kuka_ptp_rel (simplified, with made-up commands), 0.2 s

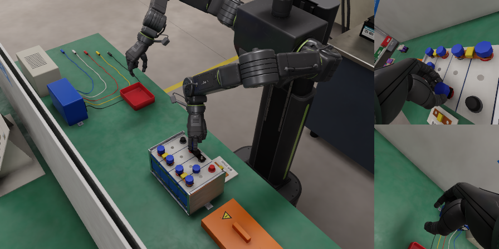R joints 121 77 -119 129 -114 65 -123, 465 -287 268, 0 0 -100, 100 1 0, 21, tips 13 16 105, 13 62 105, 5 36 62, -8 34 56, -18 33 50. L joints 112 3 -130 106 85 -80 153, 460 49 156, -1 0 -100, -58 -81 1, 20, tips 12 -23 104, 20 -56 105, 4 -54 105, -9 -36 47, -18 -35 42. Torso joints 711. Base. Camera 959 684 1055, -42 -57 -71, -80 60 0

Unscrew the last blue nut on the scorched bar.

R: PTP_REL {A1 0.03, A2 -0.15, A3 0.04, A4 -0.05, A5 0.08, A6 0.07, A7 0.06}
L: PTP_REL {A1 0.58, A2 -7.64, A3 -4.96, A4 -15.32, A5 25.98, A6 -2.75, A7 13.45}
L: GRIP(5.0)
